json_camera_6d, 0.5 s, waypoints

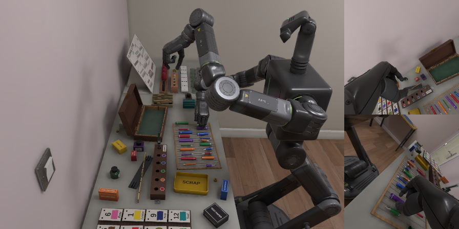R 168 58 1618, -7 83 55, 6 55 -83, 7, tips 15 31 124, 15 62 125, 6 44 75, -10 40 66, -21 39 60. L 2 -197 1216, -2 83 56, 100 2 0, 11, tips 15 -28 124, 15 -65 125, 6 -44 74, -10 -40 66, -21 -39 60. Base. Camera 980, 2 -83 -56
{"right": {"position": [0.168, 0.058, 1.618], "rotation": [0.996, 0.030, 0.086, 0.055, 0.551, -0.833], "gripper": 0.007, "thumb": [0.015, 0.031, 0.124], "index": [0.015, 0.062, 0.125], "middle": [0.006, 0.044, 0.075], "ring": [-0.010, 0.040, 0.066], "little": [-0.021, 0.039, 0.060]}, "left": {"position": [0.002, -0.197, 1.216], "rotation": [0.015, -0.556, 0.831, 1.000, 0.021, -0.004], "gripper": 0.011, "thumb": [0.015, -0.028, 0.124], "index": [0.015, -0.065, 0.125], "middle": [0.006, -0.044, 0.074], "ring": [-0.010, -0.040, 0.066], "little": [-0.021, -0.039, 0.060]}, "base": [0.000, 0.000, 0.000]}

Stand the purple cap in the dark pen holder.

{"right": {"position": [0.168, 0.073, 1.628], "rotation": [0.996, 0.030, 0.086, 0.055, 0.551, -0.833], "gripper": 0.007, "thumb": [0.015, 0.032, 0.124], "index": [0.015, 0.063, 0.126], "middle": [0.006, 0.043, 0.075], "ring": [-0.010, 0.040, 0.066], "little": [-0.021, 0.039, 0.060]}, "left": {"position": [0.002, -0.197, 1.215], "rotation": [0.015, -0.556, 0.831, 1.000, 0.022, -0.004], "gripper": 0.011, "thumb": [0.015, -0.029, 0.124], "index": [0.015, -0.065, 0.125], "middle": [0.006, -0.044, 0.074], "ring": [-0.010, -0.040, 0.066], "little": [-0.021, -0.039, 0.060]}, "base": [0.000, 0.000, 0.000]}
